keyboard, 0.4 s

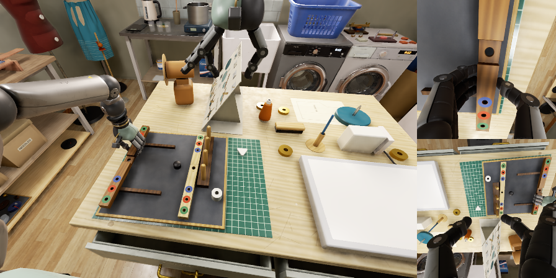R 52 183 384, 1 100 -1, -100 1 10, 54, tips 0 -37 145, 23 100 131, 0 35 147, -23 100 131. L -332 608 520, 1 100 0, -99 1 13, 29, tips 0 24 144, 23 -22 146, 0 -22 146, -23 -22 146. Base. Head 8 46. Camera 673, 0 72 69, 100 0 0

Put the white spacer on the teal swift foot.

R> a2 f77 s12 q14 L> d42 r49 s14 e14 x15
